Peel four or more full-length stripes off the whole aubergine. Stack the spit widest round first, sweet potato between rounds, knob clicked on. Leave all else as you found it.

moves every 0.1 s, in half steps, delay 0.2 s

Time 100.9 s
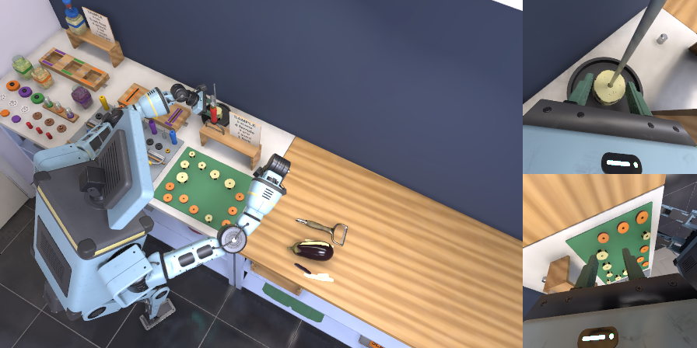C561 R513860433463593505446482418044e493832368 L469890552577564505506500400062e362858507

L499498497
L490492498
L477482499
L455466498
L439450491
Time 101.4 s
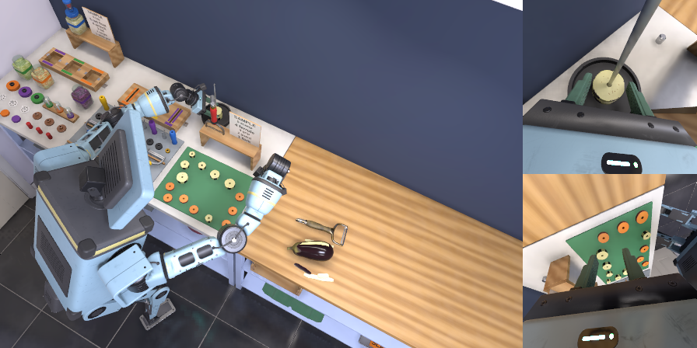C561 R513860433463593505446483418044e493832368 L467888552576564505506500400062e359857508

L429444472
L431448448498502499495
L439458424
L449466406500504500495
L457472399500506500500
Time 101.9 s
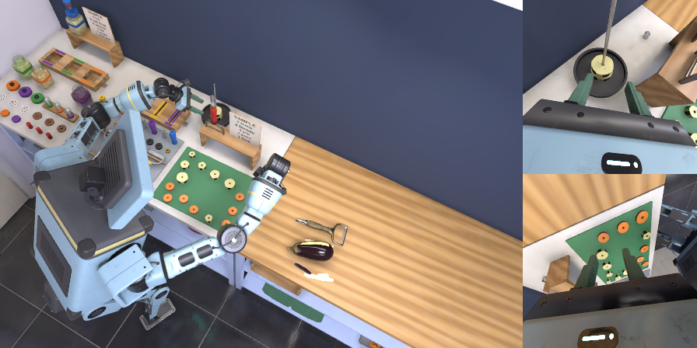C561 R512860433463593505446483418044e493832368 L449874542577564505506500400057e336855512

L461474398498508499500
L470476393497510501500
L482480390499510502500e474486500
L504486390500510500500
L523492390498512499497
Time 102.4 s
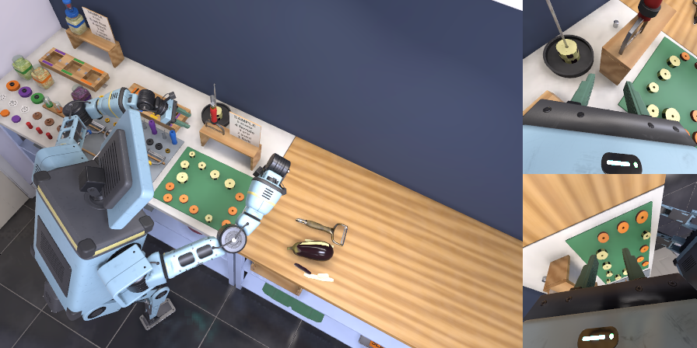C561 R512860432463593505446483418044e493832368 L439868514577564500499501400052e321851512

L546498398498512499500
L562504407500510500500
L574508414500510500500
L580510421500510500500e599518493
L581512424500510500500e598514486
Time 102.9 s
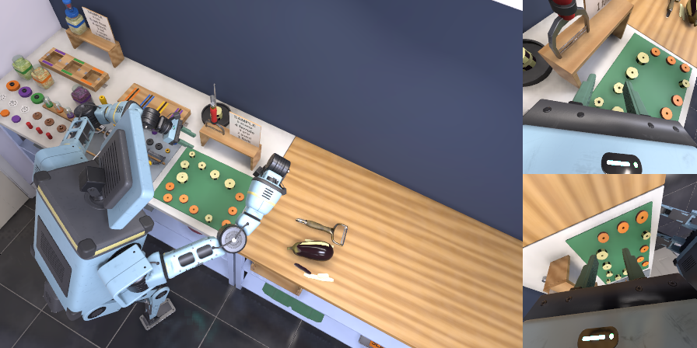C561 R513860432463593505446483418044e493832368 L451867486576564492489500401049e339857512

L583512425500510500500e598514479
L583512425500510500500
L581516424500510500500
L580514426500510500500
L579520427500510500500
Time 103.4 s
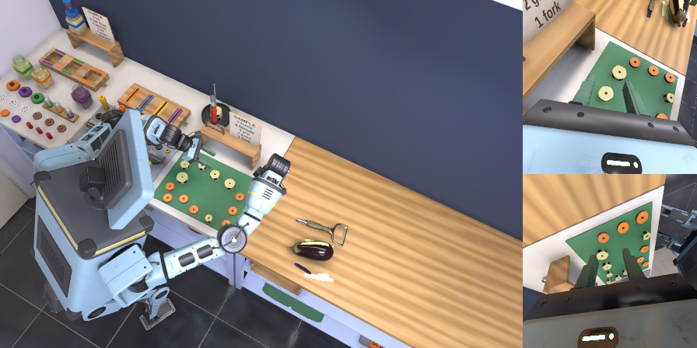C561 R513860432463593505446483418044e493832368 L473871465575564485480500402049e366860505

L577532429501510498500
L571546432499510497500
L562556442498510499500
L550558454500508500500
L533546469
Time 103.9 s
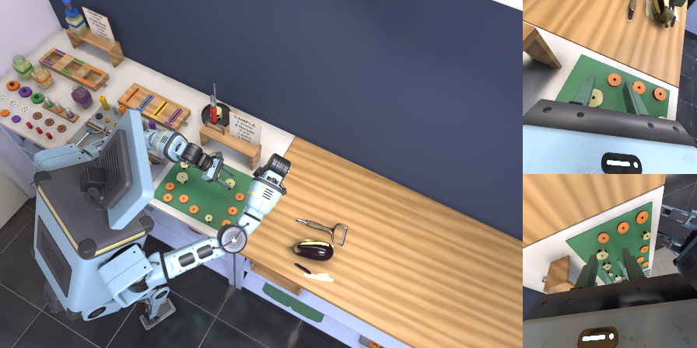C561 R513860432463593505446483418044e493832368 L493881445573564477470500404049e385865491

L519530482500502500500
L508514492
hold
hold
hold
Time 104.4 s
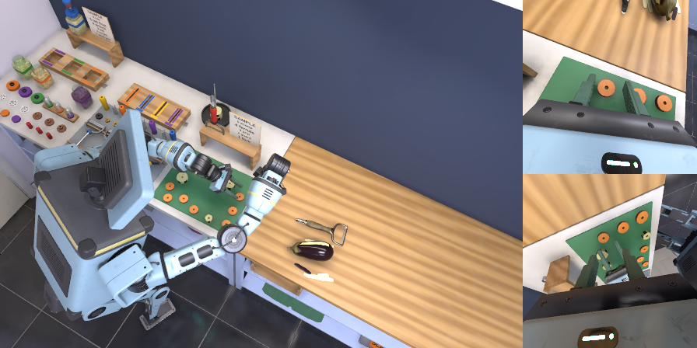C561 R513860432463593505446483418044e493832368 L498888440572565476468500405049e389867486

hold
L503510499
L507522499e502502496
L510534498
L512538498
L508536497
L503526499
